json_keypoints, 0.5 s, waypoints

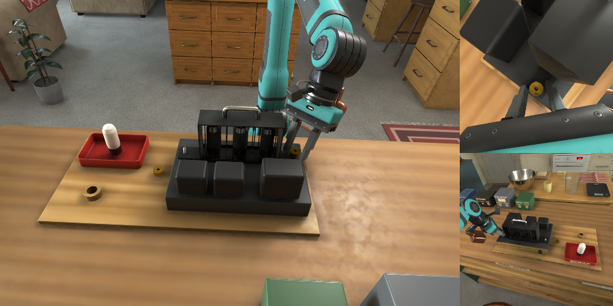R 571 86 80, 33 -20 -92, -53 -85 0, 35. Base. Camera 1117 36 547, -72 -14 -68, -21 98 2
{"arm": {"points": [532.2, 109.9, 190.9, 585.9, 108.9, 80.2, 556.9, 62.4, 80.1]}, "base": [0.0, 0.0, 0.000]}

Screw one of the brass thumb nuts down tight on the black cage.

{"arm": {"points": [545.2, 123.8, 191.1, 580.7, 92.2, 80.5, 564.6, 80.4, 80.5]}, "base": [-0.1, 0.0, 0.000]}
